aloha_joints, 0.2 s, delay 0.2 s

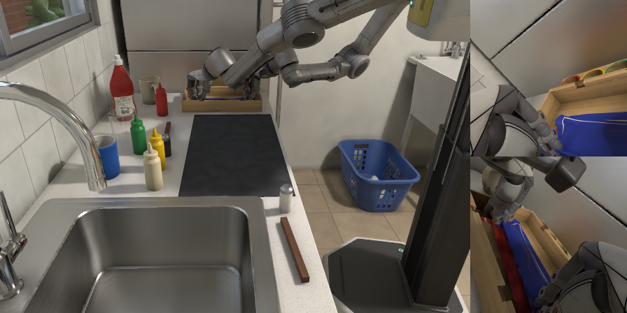R joints 22 13 -45 91 -25 -93 85, 621 -149 946, 16 -12 -98, 77 -60 20, 0, tips 17 42 135, 25 55 136, 7 54 137, -11 51 132. L joints 71 6 -111 36 32 -6 78, 806 -109 946, 19 -14 -97, -78 59 -24, 0, tips 17 -44 134, 25 -57 135, 6 -58 135, -11 -52 131. Torso joints 923. Base. Camera 431 1155 1400, 16 -87 -47, -98 -18 0
[1.235, 0.097, -1.935, 0.635, 0.558, -0.100, 1.355, 0.00, 0.017, -0.044, 0.134, 0.025, -0.057, 0.135, 0.006, -0.058, 0.135, -0.011, -0.052, 0.131, 0.385, 0.222, -0.793, 1.593, -0.428, -1.628, 1.480, 0.00, 0.017, 0.042, 0.135, 0.025, 0.055, 0.136, 0.007, 0.054, 0.137, -0.011, 0.051, 0.132, 0.923, 0.000, 0.000, 0.000]

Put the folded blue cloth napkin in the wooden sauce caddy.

[1.234, 0.093, -1.955, 0.630, 0.579, -0.098, 1.353, 0.13, 0.016, -0.035, 0.135, 0.025, -0.066, 0.136, 0.006, -0.066, 0.135, -0.011, -0.066, 0.132, 0.387, 0.214, -0.797, 1.581, -0.421, -1.631, 1.483, 0.13, 0.016, 0.035, 0.134, 0.025, 0.067, 0.136, 0.006, 0.066, 0.135, -0.011, 0.065, 0.131, 0.924, 0.000, 0.000, 0.000]
